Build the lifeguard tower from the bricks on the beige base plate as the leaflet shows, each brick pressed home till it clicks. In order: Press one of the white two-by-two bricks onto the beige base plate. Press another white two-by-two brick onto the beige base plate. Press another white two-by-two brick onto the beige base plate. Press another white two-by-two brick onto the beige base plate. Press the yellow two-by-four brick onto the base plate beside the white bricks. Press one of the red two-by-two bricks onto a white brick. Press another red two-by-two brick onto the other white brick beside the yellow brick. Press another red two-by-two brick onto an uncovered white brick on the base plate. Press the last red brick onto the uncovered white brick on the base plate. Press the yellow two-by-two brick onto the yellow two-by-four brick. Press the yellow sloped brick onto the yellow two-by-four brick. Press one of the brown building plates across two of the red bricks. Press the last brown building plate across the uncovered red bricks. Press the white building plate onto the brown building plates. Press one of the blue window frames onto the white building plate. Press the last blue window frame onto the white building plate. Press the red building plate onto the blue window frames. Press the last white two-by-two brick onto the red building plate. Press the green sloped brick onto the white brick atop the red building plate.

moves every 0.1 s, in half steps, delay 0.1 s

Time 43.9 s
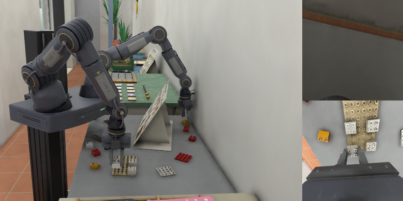C517 R471646497500600500600500502031e438518479 L559647641509600502523500403078e508524639

R498518500498500500500
R498524500
R498524502
R496518499
R496510499 L498500500
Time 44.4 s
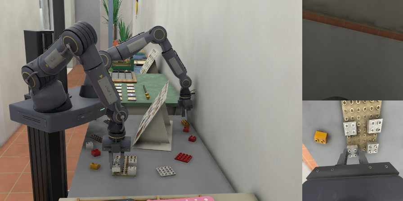C517 R471651497500600499600500502031e441521481 L559647641509600502523500403078e508524639

R498508500 L496510499
R498512500 L496524499500498500500
R498514500 L498530500
R498516500 L498526500
R498514500 L498518500
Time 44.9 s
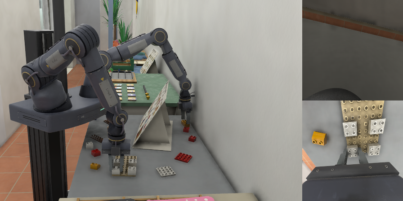C517 R471653497500600499600500502031e443523481 L559652641509600502523500403078e510528639

L498510500
R498508500
R498504500 L498500498
R498502500
hold
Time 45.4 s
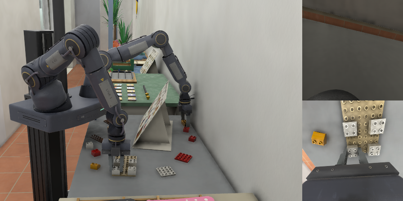C517 R471653497500600499600500502031e443523481 L559655641509600502523500403078e511530639

hold
R498502500500500500516 L498498500500500500460
R498500500 L498494500500500500460
R498488500 L498480498500500498460
R498474500 L498462491e488474498
R496456497500498500500 L496454469500500500460e489466484
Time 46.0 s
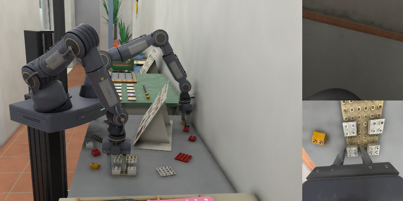C517 R471652497500600499600500502047e442523481 L559652641510599502523500403063e511529639

R499442494500494498500 L495456440500500500490e493466462
R505440474500488498500 L496464414502500500490e497470442
R508446457500484500500 L495470399502500500490
R510460447502484502500 L494478391
R512476449502488500500 L494484393
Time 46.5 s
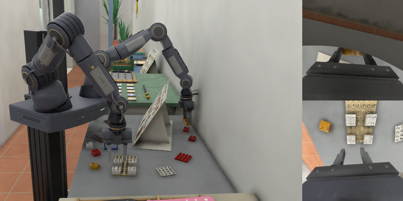C517 R472638490500600499599500512047e431515477 L558643621510599503523500403062e508520628

R510488457500490500500 L494488391
R506494469500492500500 L497490389
R503498486 L496492393
R499500496 L496494395
L492494393498502500500
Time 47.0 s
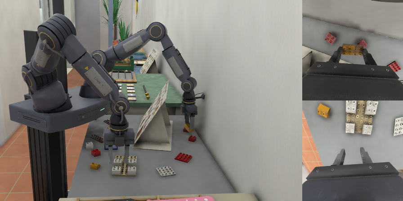C517 R475636482500600500598500518047e426516471 L557640591510599503524501403062e508519609

L492496393498504500500
L488496392498508500500
L483496395500510500500
L478496394500510500500
L473498395500510500500
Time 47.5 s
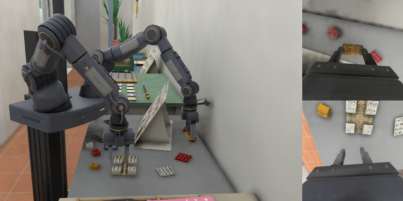C517 R474636482500600500598500518047e426516471 L554639562510600502518500402062e505522591

L464500401500510500500
L451500407498510500500
L431504424498510500500
L413508445500510500500
L401508465500510500500
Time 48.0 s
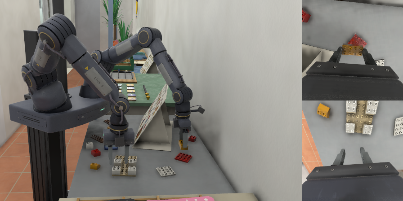C517 R474636482500600500598500518047e426516471 L541640538510600501509500400062e498524576

L396508478500510500500
L393510484500508500500
L391510483
L394506482
L394506482
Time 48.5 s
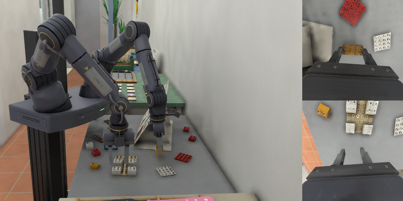C517 R474636482500600500598500518047e426516471 L513643532510599500502500400062e484518565

L394506480
L394504480e439492466
L404504482
L419504487
L441504489
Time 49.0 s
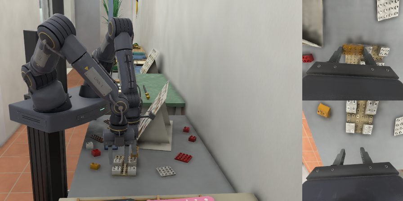C517 R474636482500600500598500518047e426516471 L486645526510599501502500400062e467515555

L462504495
L480502498
L488500500
hold
hold
